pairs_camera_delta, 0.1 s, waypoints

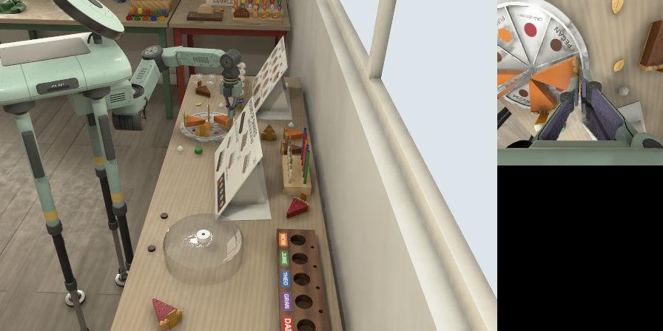R -76 -228 1989, -2 82 57, 93 22 -29, 2. Base. Camera 1045, 2 -82 -57

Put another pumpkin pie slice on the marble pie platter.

position x=+0 y=+13 z=+9 rotation rx=+0.0 ry=+0.0 rz=+0.0 grip=-1 | base forward=+0 left=+0 turn_left=+0.0
